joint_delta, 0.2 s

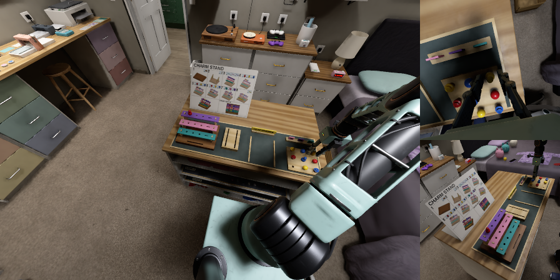R joints 39 54 6 85 -8 41 -29, 495 -325 46, 0 0 -100, 0 -100 0, 40. Torso joints 406. Base. Camera -11 152 731, 55 13 -83, 23 -97 0

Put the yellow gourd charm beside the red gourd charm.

R500500500500500500500460 B500500500
